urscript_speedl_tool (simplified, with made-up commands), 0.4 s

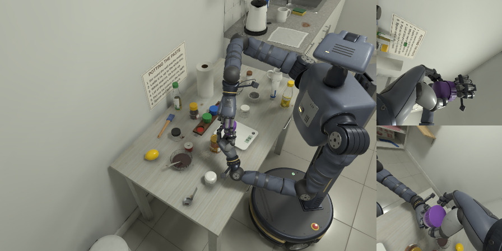R 124 872 802, 0 100 1, -22 0 -97, 68, tips 15 5 124, 24 88 126, 6 88 126, -10 40 66, -22 39 59. L 119 911 801, 26 -93 27, 73 0 -69, 41, tips 15 -17 124, 24 -72 125, 6 -75 125, -10 -43 56, -22 -42 50. Base. Camera 1957, -5 73 68, 100 7 0

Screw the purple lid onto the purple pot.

right: speedl(in_tool([-0.001, -0.004, 0.002, 0.00, 0.00, -1.21]), a=5)
right: rq_move(100)
right: set_thumb([0.000, 0.017, 0.000])
right: set_index([0.000, -0.017, 0.000])
right: set_middle([-0.001, -0.020, 0.000])
right: set_ring([0.000, 0.000, 0.000])
right: set_little([0.000, 0.000, 0.000])
left: speedl(in_tool([0.000, 0.000, 0.000, 0.00, 0.00, 0.00]), a=5)
left: rq_move(185)
left: set_thumb([0.000, 0.000, 0.000])
left: set_index([0.000, 0.000, 0.000])
left: set_middle([0.000, 0.000, 0.000])
left: set_ring([0.000, 0.000, 0.000])
left: set_little([0.000, 0.000, 0.000])
set_base([0.000, 0.000, 0.000])
